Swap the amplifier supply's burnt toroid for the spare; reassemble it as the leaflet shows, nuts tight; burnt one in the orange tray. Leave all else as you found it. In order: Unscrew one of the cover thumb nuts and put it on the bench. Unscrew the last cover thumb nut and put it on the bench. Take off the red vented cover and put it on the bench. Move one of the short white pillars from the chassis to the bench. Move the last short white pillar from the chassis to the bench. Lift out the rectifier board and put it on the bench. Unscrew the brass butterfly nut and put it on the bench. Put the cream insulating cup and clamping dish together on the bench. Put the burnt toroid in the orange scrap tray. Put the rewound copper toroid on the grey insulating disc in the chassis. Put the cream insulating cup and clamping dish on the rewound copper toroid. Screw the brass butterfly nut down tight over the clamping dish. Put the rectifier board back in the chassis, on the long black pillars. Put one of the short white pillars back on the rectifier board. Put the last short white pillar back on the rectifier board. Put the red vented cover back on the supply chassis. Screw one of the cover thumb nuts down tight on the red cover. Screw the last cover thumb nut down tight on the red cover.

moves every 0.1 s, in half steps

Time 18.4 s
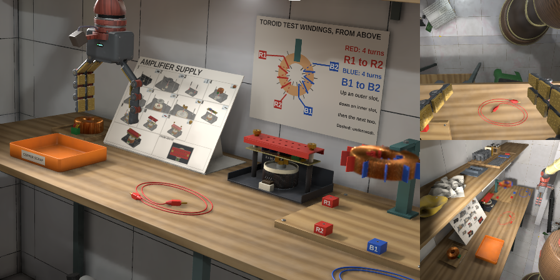C515 R457591603500600500423500564132e375456608

R497496500
R503498505
R514500514
R535504530
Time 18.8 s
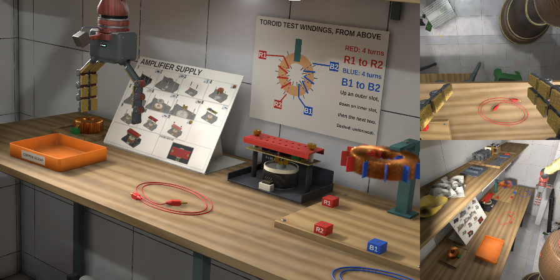C515 R459592605500600500423500564132e376457608

R557506548
R574510562500502500500
R583512569
R586514572
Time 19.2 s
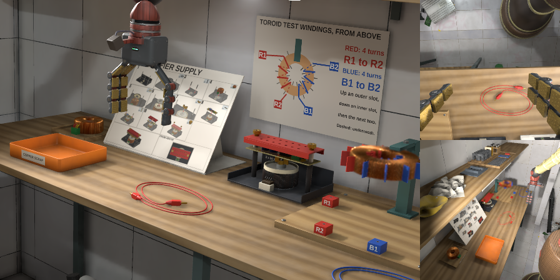C515 R475595618499600500423500564132e389462612

R585512573501502498500
R585510573
R586510572
R585510570
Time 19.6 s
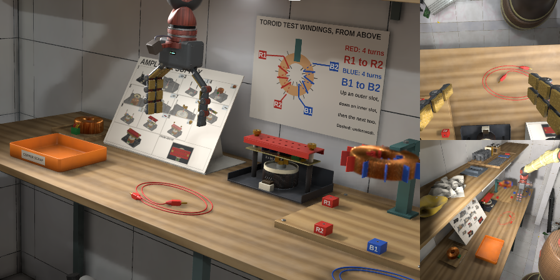C515 R493598633499600500424499565132e403471619

R578512565501502496500
R563508553
R541504535
R519498518501500498500
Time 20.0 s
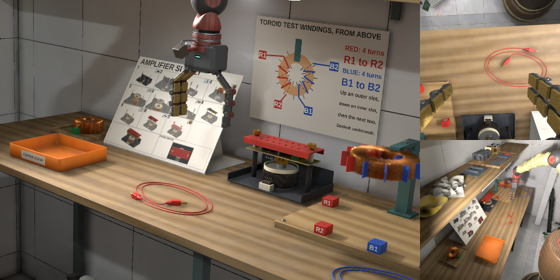C515 R505600643499600499425500566132e413480624

hold
hold
hold
hold
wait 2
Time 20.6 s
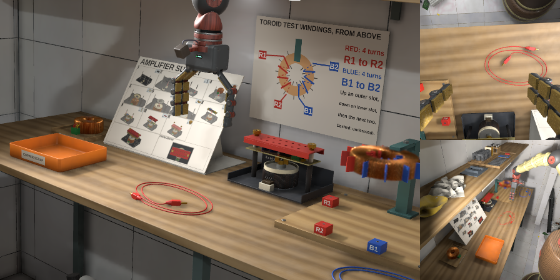C515 R505600643500600500425500566132e414481625

R496494499
hold
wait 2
R497496500
hold
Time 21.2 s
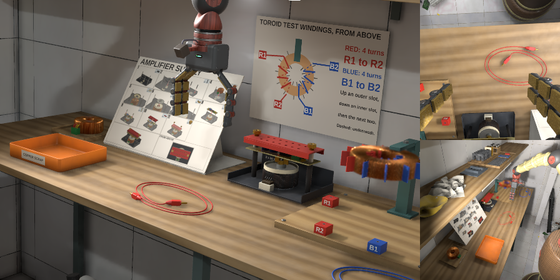C515 R505600643500600500425500566132e414481625

R496494502
R493494502 B500499500
R493496502 B500498500
R493498502 B500497500
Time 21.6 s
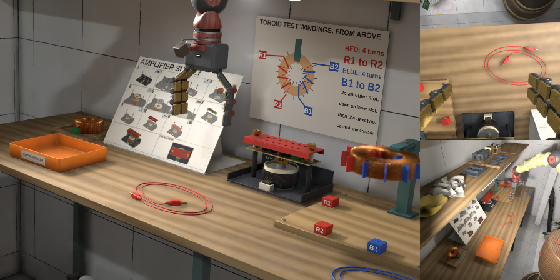C515 R505600644500600500425500566132e414480625

R493498502 B501496500
R489496504 B501496500
R488494506 B500495500
R485494506 B500495500
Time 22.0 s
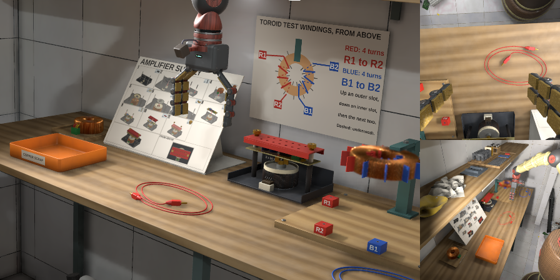C515 R505600644500600500425500566132e414480624

R486494504 B501494500
R487496507 B501493500
R487498510 B501493500
R484498507 B501492500
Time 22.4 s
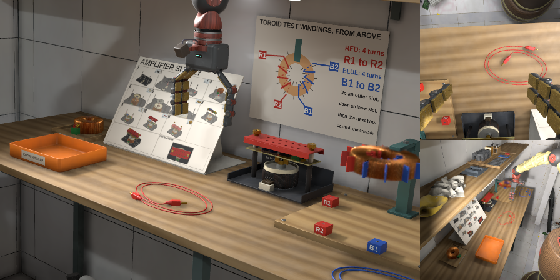C515 R505600644500600500425500566132e415479623

R481496508 B501491500
R481496511 B501491500
R481496511 B501491500
R480496512 B501490500
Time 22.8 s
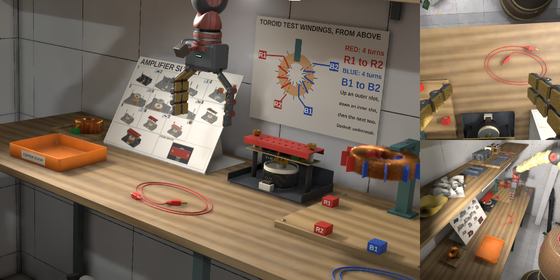C515 R505600644500600500425500566132e416477622

R478496511 B501489500
R478496511 B501488500
R477496512 B501488500
R478496515 B501488500
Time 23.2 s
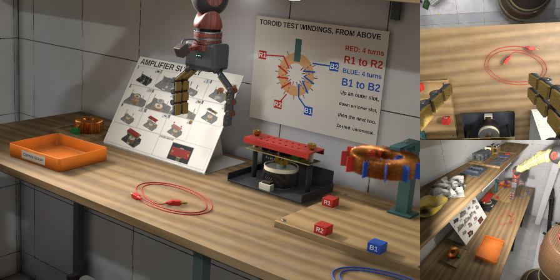C515 R505599643500600500425500566132e418475620

R475496516 B501487500
R475494516 B501486500
R473496514 B501486500
R473498514 B502486500
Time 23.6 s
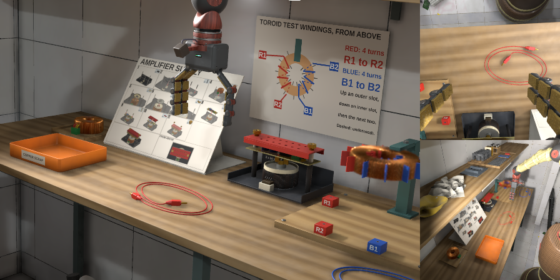C515 R505599644500600500425500566132e419474618

R472498516 B502485500
R472496519 B502485500
R471496517 B501485500
R471494517 B501484500
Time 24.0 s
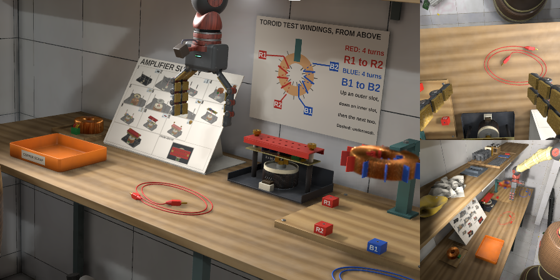C515 R505600644500600500425500566132e421472616

R471494517 B501483500
R469498516 B502483500
R469498519 B502483500
R468496521 B502483500
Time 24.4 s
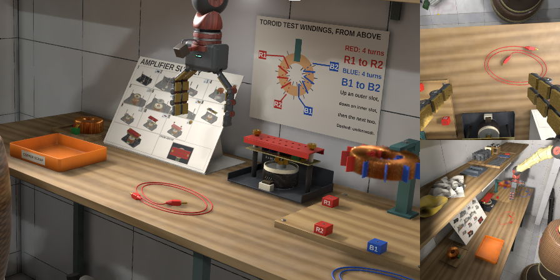C515 R505600644500600500425500566132e424470614

R468496521 B502483500
R468496518 B502482500
R467496519 B502482500
R467496519 B501482500
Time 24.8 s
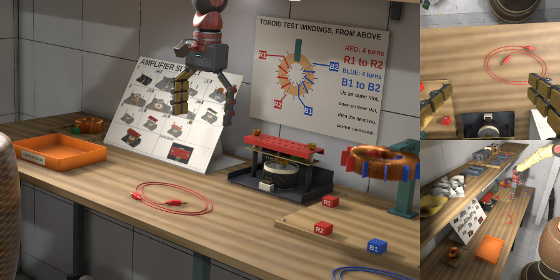C515 R505600644500600500425500566132e426468611

R467496519 B501482500
R467496519 B502481500
R468496521 B502481500
R467498522 B502481500
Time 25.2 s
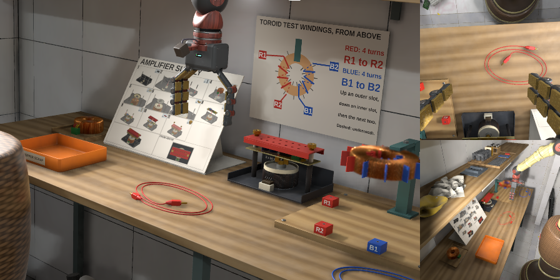C515 R505599644500600500425500566132e429466608

R465498521 B502482500
R465496521 B502482500
R465496521 B502481500
R467496519 B502481500
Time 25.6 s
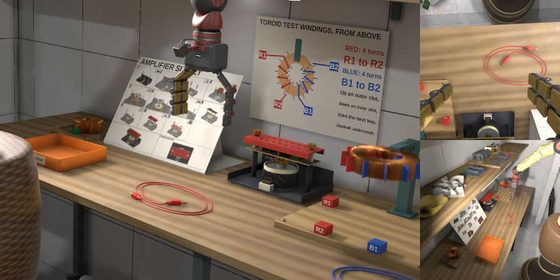C515 R505600644500600500425500566132e431465605

R467496519 B502481500
R468496521 B502481500
R467496519 B502481500
R467498519 B502482500
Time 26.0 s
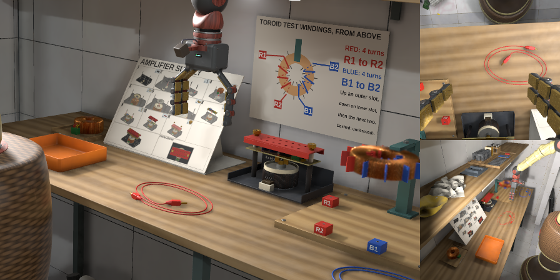C515 R505600644500600500425500566132e434464602

R467498519 B502482500
R468496521 B502482500
R469496519 B502482500
R468496518 B501482500
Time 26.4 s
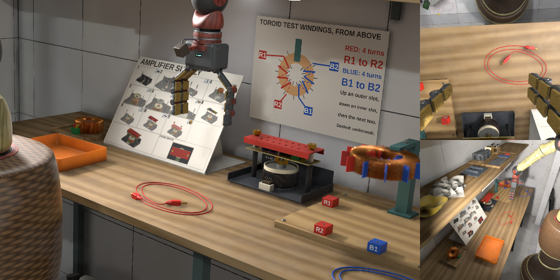C515 R505599644500600500425500566132e437463599

R468498518 B501482500
R469496516 B502483500
R471496517 B502483500
R472498519 B502483500
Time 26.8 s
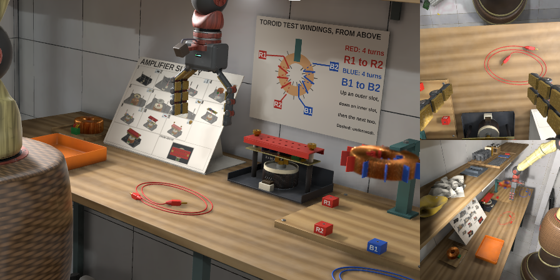C515 R505599644500600500425500566132e440462596

R472498519 B502483500
R472496516 B502484500
R472496516 B501484500
R472496516 B501485500
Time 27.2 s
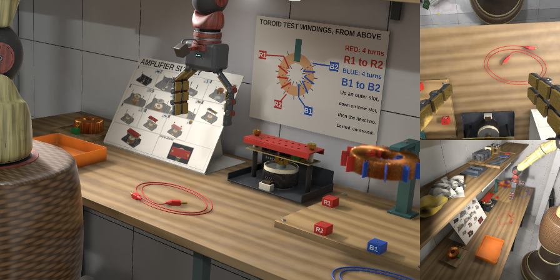C515 R505600644500600500425500566132e443461594

R473496514 B501485500
R475498516 B502486500
R476498514 B502486500
R479498514 B501486500
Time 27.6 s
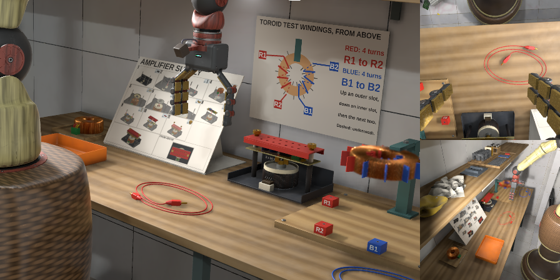C515 R505600644500600500425500566132e446461591

R477496512 B501487500
R477496510 B501487500
R478496511 B501488500
R480498512 B501488500
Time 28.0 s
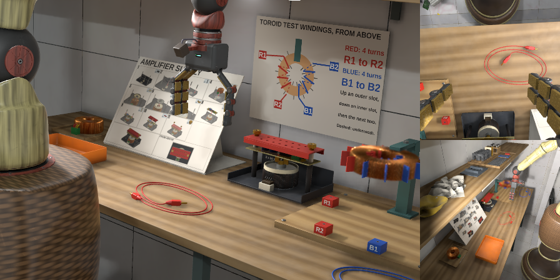C515 R505599644500600500425500566132e448460589

R481498511 B501489500
R483498509 B501489500
R483498509 B501490500
R483496509 B501491500
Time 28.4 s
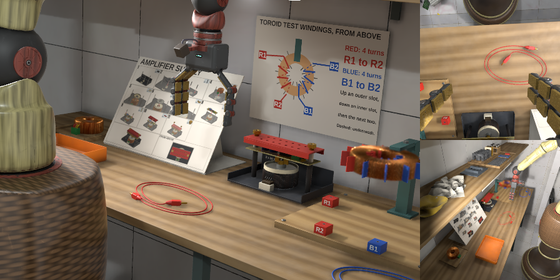C515 R505600644500600500425500566132e450460587

R484496507 B501492500
R487496507 B501492500
R488498506 B501492500
R488498506 B501493500
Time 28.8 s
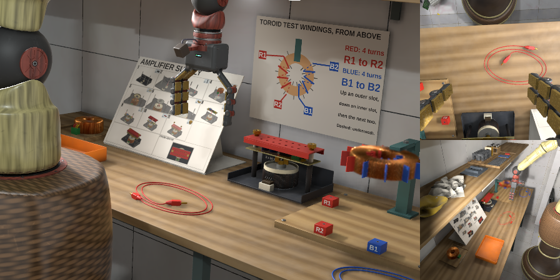C515 R505600644500600500425500566132e452460586

R489496504 B501494500
R491496505 B501494500
R492496504 B500495500
R493498502 B500496500
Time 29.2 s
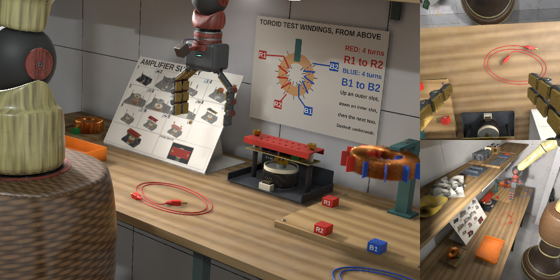C515 R505599644500600500425500566132e453460585

R493496499 B500496500
R494498501
R497498500 B500498500
R497498500 B500498500
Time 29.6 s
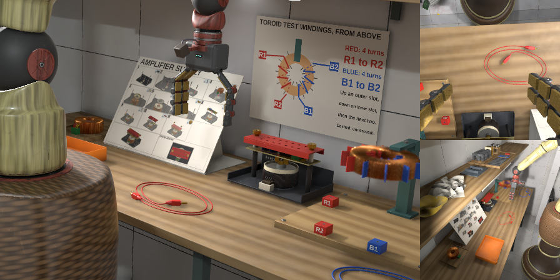C515 R505600644500600500425500566132e454460584

hold
hold
hold
hold
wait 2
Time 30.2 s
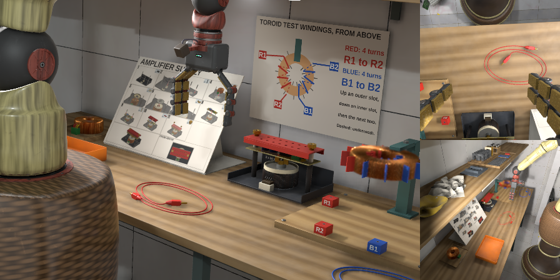C515 R505600644500600500425500566132e454460584

R500496497e502508501
Re500510500
Re498514499
Re497514497
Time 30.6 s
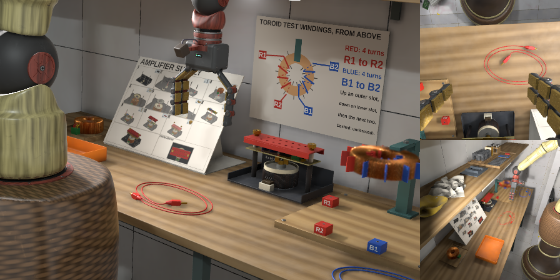C515 R505599644500600500425500566132e453461583

Re495518496
Re495520493
Re495524493
Re493526492
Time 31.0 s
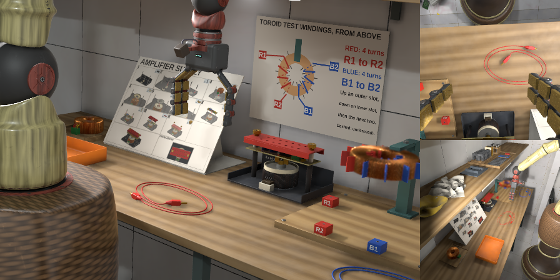C515 R505599644500600500425500566132e451465581

Re492528491
R500496497e492530491
Re492530491
Re493530492
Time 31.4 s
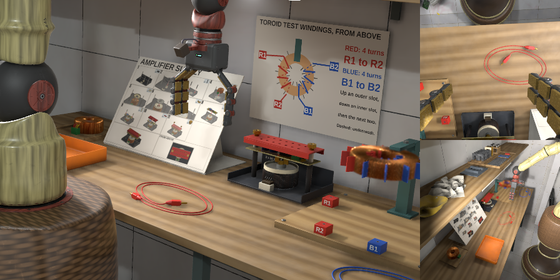C515 R505599644500600500425500566132e448470578

Re495530493
Re495528493
Re495528493
Re495528493
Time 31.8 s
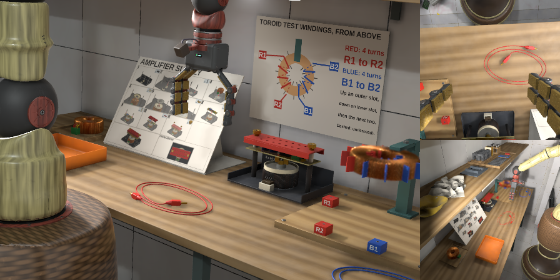C515 R505599644500600500425500566132e446475575

Re495530493
Re497530495
Re497530495
Re497528495
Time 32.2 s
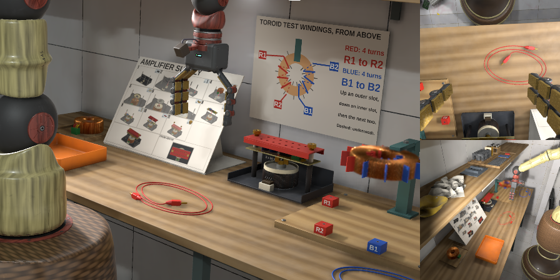C515 R505599644500600500425500566132e444481573

Re497528497
Re498528496
Re498528496
Re498528496
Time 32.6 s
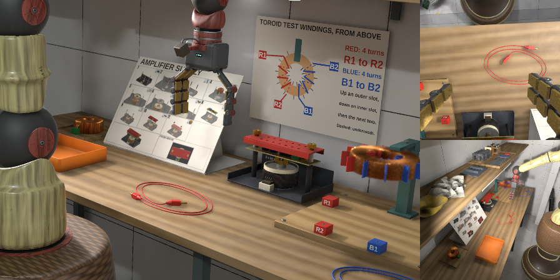C515 R505599644500600500425500566132e442486571

Re500528497
Re500528497
Re500528497
Re500528497
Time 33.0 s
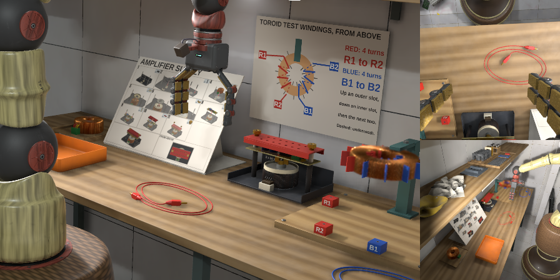C515 R505599644500600500425500566132e441491570

Re500528497
Re500528497
Re498528499
Re500528500
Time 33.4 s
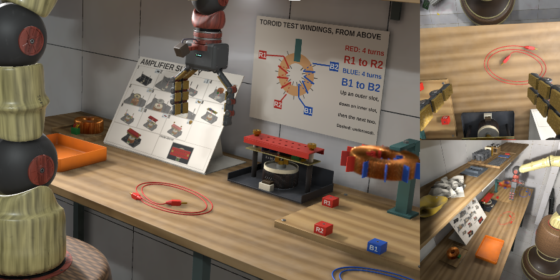C515 R505599644500600500425500566132e439497568

Re500526500
Re500524500
Re502524501
R500498497e502524501
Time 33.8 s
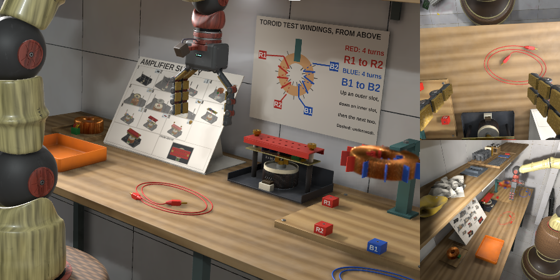C515 R505599644500600500425500566132e438502567

Re502524501
R500500497e502524501
Re502524501
Re503520503
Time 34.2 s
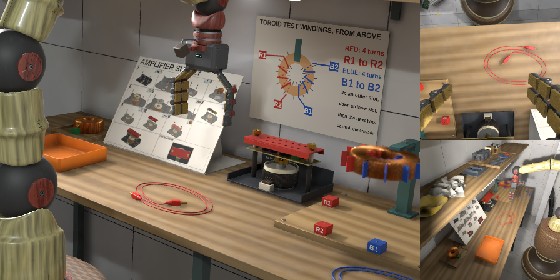C515 R505600644500600500425500566132e438506566

Re503512503
hold
hold
R501496498
